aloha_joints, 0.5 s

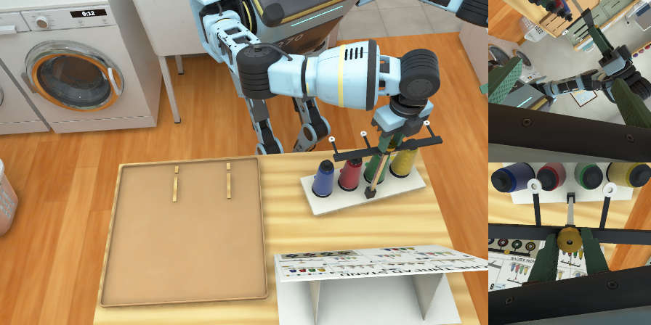R joints 137 12 -92 63 -76 100 -127, 598 -78 259, 1 -2 -100, 4 100 -2, 28. L joints 116 28 -56 41 134 -105 52, 616 184 317, -27 -89 -38, 50 -46 73, 110. Torso joints 379. Base. Camera 950 -582 1008, -52 21 -83, 46 89 -6
[2.027, 0.483, -0.985, 0.719, 2.342, -1.825, 0.909, 1.00, 2.387, 0.210, -1.608, 1.094, -1.332, 1.745, -2.209, 0.26, 0.379, 0.000, 0.000, 0.000]

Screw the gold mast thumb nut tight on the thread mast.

[2.025, 0.482, -0.985, 0.718, 2.342, -1.825, 0.907, 1.00, 2.425, 0.208, -1.687, 1.095, -1.269, 1.700, -1.148, 0.00, 0.380, 0.000, 0.000, 0.000]
